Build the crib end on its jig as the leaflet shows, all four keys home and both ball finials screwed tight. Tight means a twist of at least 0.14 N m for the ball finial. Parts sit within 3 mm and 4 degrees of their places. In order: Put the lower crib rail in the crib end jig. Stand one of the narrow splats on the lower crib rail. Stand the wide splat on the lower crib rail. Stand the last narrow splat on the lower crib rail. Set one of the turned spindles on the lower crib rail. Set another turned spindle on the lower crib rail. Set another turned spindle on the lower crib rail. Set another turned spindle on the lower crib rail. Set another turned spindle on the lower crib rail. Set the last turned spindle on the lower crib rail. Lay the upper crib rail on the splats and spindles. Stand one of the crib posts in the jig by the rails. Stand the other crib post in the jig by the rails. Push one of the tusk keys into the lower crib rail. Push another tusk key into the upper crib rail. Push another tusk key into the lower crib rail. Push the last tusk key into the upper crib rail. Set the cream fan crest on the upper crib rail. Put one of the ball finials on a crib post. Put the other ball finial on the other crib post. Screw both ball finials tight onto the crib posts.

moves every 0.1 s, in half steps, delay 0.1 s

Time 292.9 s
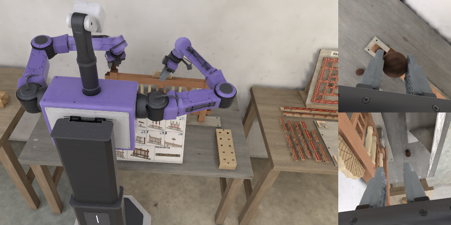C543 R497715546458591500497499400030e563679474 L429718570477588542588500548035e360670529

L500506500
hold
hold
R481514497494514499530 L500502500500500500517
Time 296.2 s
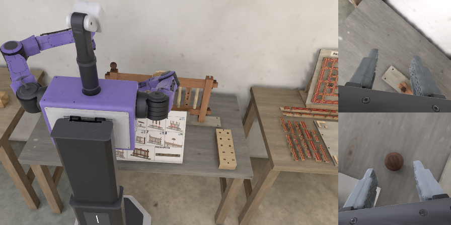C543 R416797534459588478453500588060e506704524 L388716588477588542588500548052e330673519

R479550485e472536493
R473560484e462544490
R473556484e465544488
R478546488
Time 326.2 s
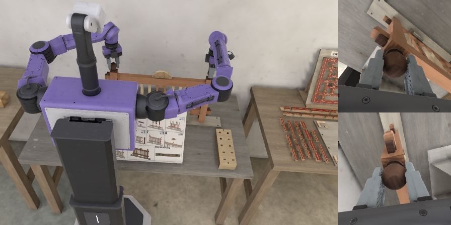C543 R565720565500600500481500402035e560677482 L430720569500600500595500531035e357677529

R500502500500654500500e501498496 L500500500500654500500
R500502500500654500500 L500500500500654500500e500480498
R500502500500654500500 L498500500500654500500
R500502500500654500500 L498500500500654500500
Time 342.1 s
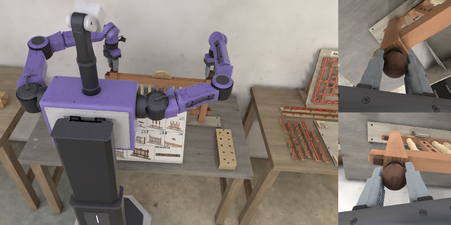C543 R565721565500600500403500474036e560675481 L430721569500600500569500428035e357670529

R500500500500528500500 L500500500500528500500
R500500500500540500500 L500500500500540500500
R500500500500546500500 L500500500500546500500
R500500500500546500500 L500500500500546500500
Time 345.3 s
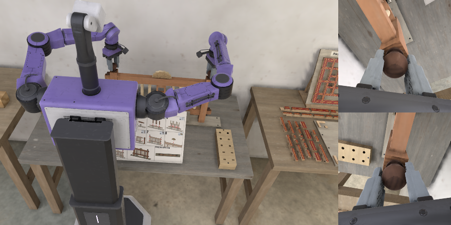C543 R565721565500600500464500593037e560673481 L430721569500600500436500423037e357665527

hold
hold
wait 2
R498490500 L500492500
R498470500 L500474500
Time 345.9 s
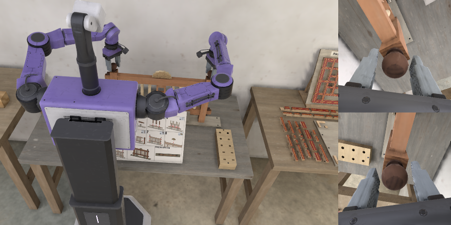C543 R565721565500600500463500593053e560673481 L430721569500600500436500423052e357665527

R500442498 L500450500
R503416493 L498424498
R510406476 L491412483
R528422440 L473416450
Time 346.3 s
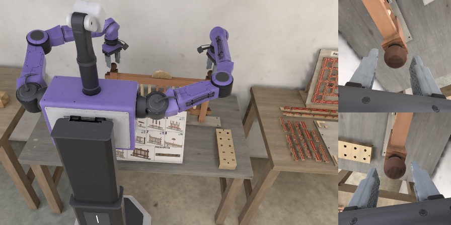C543 R565712565500600500463500593053e560671482 L430713569500600500436500423052e358662527

R540448414500500500540 L455430415
R539472412500500500540 L441448384
R531488432498500500533 L435460371
R517496460498500500500 L433472372
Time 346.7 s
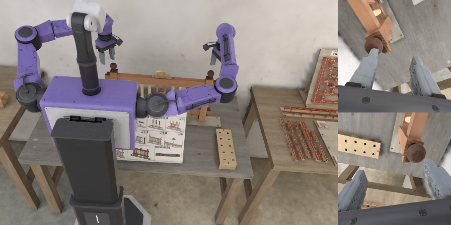C543 R571703552500600501463499593094e563673472 L423702554500600501436501423052e346655521

L438478387498500500540
L450486413498500500540
L467490439498500500540e460504479
hold
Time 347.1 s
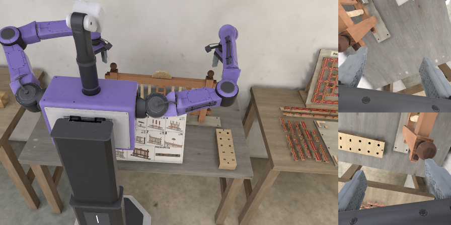C543 R572703550500600500463500593094e563673470 L415699540500600501436501423094e336654516

L493498483
hold
R500500500
hold
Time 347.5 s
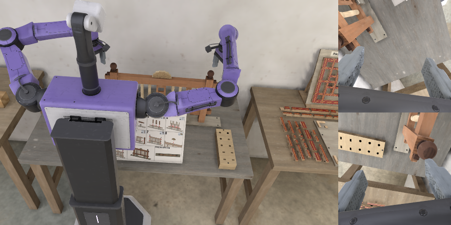C543 R573703550500600500463500593094e563673470 L413698537500600500436500423094e333655514

hold
hold
hold
hold
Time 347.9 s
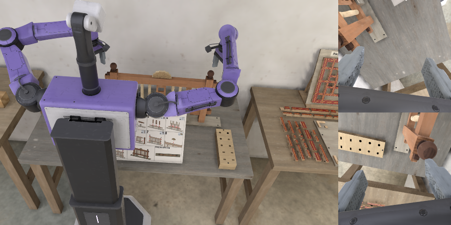C543 R572703550500600500463500593094e563673470 L413698537500600500436500423094e333655514

hold
hold
hold
hold
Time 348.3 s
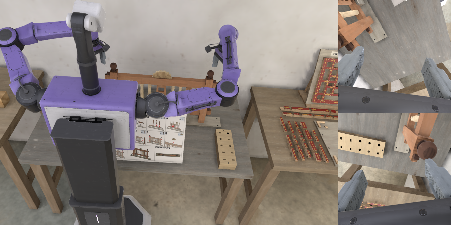C543 R573703550500600500463500593094e563673470 L413698537500600500436500423094e333655514

done
